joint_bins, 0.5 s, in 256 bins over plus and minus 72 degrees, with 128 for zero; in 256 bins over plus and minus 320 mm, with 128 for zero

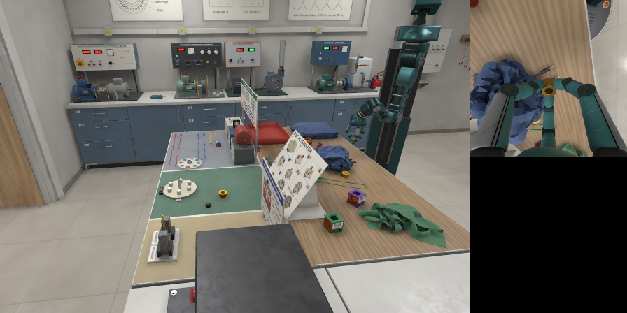R joints 36 4 119 -41 -107 -121, 296 -236 138, 0 0 -100, 39 92 0, 17, tips 0 -16 152, 15 9 152, -15 9 152. Torso joints 811. Base. Camera 1996 -366 752, -84 -33 -42, -36 93 -1

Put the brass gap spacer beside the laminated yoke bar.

127 129 127 128 128 129 4 128 128 128 128 128 128 128 128 128 128 156 125 102
